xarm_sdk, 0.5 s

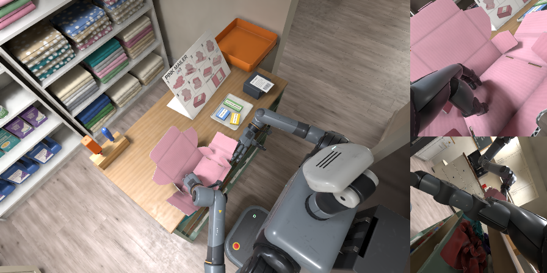R 407 -241 812, 32 47 -82, -20 88 42, 96, tips 124 1 32, 33 143 96, 6 153 102, -21 140 102. L 459 47 880, 0 -12 -99, -97 23 -2, 45, tips 17 -17 124, 26 -78 125, 6 -79 124, -15 -79 121. Base. Camera 181 250 1970, 32 -35 -88, -80 -59 -6
right.set_servo_cartesian([407.4, -241.4, 812.1, 152.9, 22.1, -178.2])
right.set_gripper_position(850)
right.move_thumb(124.0, 1.4, 32.2)
right.move_index(33.3, 142.5, 96.4)
right.move_middle(5.6, 152.9, 101.6)
right.move_ring(-21.4, 140.3, 101.6)
left.set_servo_cartesian([459.0, 47.3, 879.7, -178.6, -6.8, -103.4])
left.set_gripper_position(403)
left.move_thumb(17.0, -16.5, 123.6)
left.move_index(26.4, -78.2, 124.5)
left.move_middle(5.6, -78.8, 124.3)
left.move_ring(-15.4, -78.7, 121.0)
base.move(0.0, 0.0, 0.0)

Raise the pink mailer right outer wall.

right.set_servo_cartesian([431.2, -235.6, 834.9, 153.4, 8.8, -179.4])
right.move_thumb(123.9, 0.6, 31.2)
right.move_index(33.3, 141.7, 96.8)
right.move_middle(5.6, 154.1, 99.5)
right.move_ring(-22.6, 148.9, 90.9)
left.set_servo_cartesian([458.1, 47.5, 868.0, -178.9, -7.0, -103.4])
left.set_gripper_position(429)
left.move_thumb(16.1, -14.6, 123.5)
left.move_index(26.2, -78.4, 124.5)
left.move_middle(5.6, -80.0, 124.9)
left.move_ring(-15.9, -78.5, 121.0)
